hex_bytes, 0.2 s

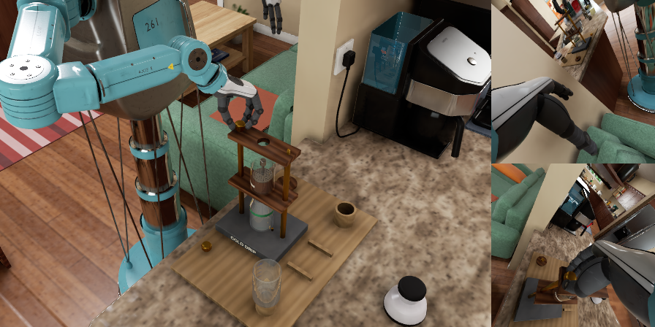R -21 610 831, 0 100 0, 92 0 40, 16, tips 15 32 124, 22 63 125, 4 64 125. L 81 695 1531, 0 100 0, -26 0 97, 96, tips 15 12 123, 21 -106 124, 4 -106 125. Base. Camera 938, -1 66 75, 100 1 0

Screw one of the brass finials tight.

8058137FD7FA7F3C58FBC800800800800800800800800800800800800800800800000800800800800800800800800800800800800
